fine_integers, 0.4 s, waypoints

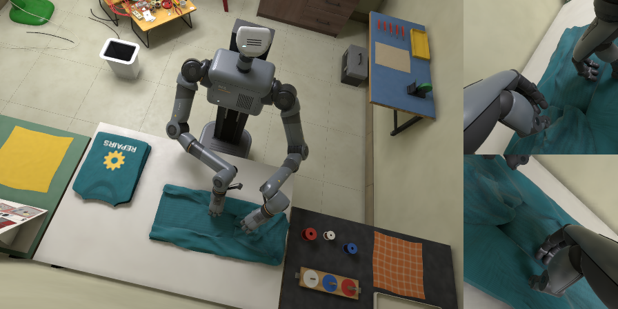R 584 68 26, -12 0 -99, 99 4 -12, 29, tips 17 24 123, 26 70 125, 6 70 124, -15 70 121. L 635 214 112, 6 -4 -100, -78 62 -7, 11, tips 17 -33 123, 25 -61 124, 6 -60 125, -14 -61 121. Base. Camera 850 31 1324, -40 2 -92, -24 96 13
58431,6807,2570,-21160,-21954,1281,2920,1669,2405,12345,2557,6951,12480,560,6999,12446,-1463,6983,12069,63483,21423,11166,-13538,27858,-929,1073,1654,-3316,12330,2474,-6062,12425,560,-6016,12466,-1381,-6083,12093,0,0,0

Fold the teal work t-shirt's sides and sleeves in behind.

58148,6790,2398,-21220,-22003,1213,1384,1672,3084,12344,2421,5972,12487,560,6117,12450,-1436,6279,12070,63487,21423,11160,-13539,27859,-927,1074,1722,-3365,12281,2521,-6073,12466,560,-6065,12437,-1425,-6072,12096,22,0,1
